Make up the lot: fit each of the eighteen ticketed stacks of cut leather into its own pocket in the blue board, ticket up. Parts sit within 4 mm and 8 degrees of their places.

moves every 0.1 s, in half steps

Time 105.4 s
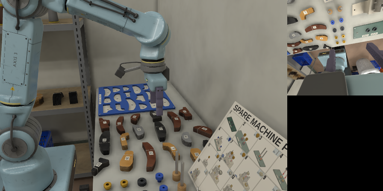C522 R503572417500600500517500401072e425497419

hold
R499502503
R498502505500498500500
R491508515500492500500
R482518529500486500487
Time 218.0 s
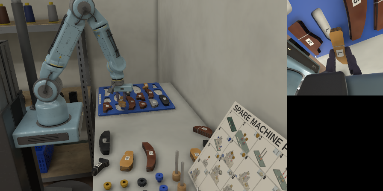C522 R460631563500600499600500498023e431507539

R471508545501464502500
R482510529501478502500
R491512515502488499500
R496516506
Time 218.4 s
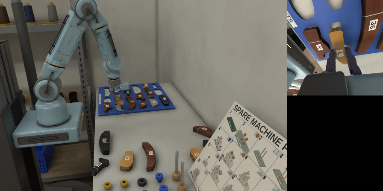C522 R455633570500600500598500518023e432508543

R498518501
R500516500
R502512499
R500506500
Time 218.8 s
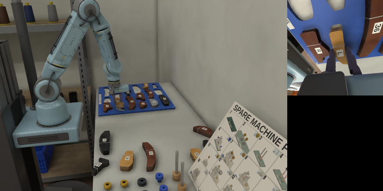C522 R455636570500600500598500518023e434510545

R500504500
hold
hold
hold
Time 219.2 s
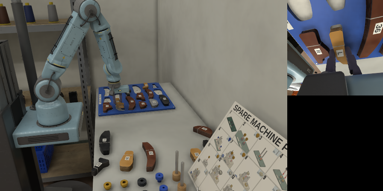C522 R455637570500600500598500518023e435510545

R500506500
R502514499
R502520499
R500520500
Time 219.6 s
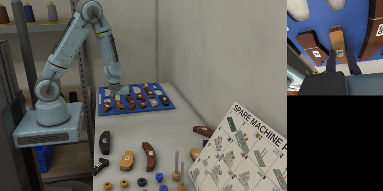C522 R455639570500600500598500518023e437512547

R498516501
R500512500
R500508500
hold
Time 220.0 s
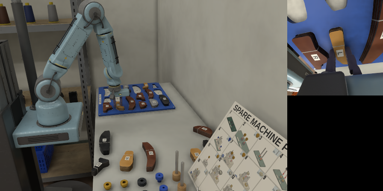C522 R455642570500600500598500518023e438514550

R500502500
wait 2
R500504500500500500510
R500504500500500500506
R502502499
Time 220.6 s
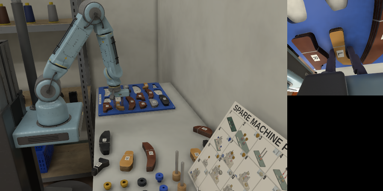C522 R455643570500600500598500518029e439514550

hold
hold
hold
R498494501
R496482500
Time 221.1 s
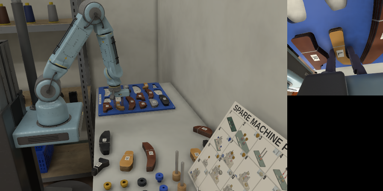C522 R455642570500600500598500518029e438514550

R497470497
R500462494
R506466482500500500514
R511476465
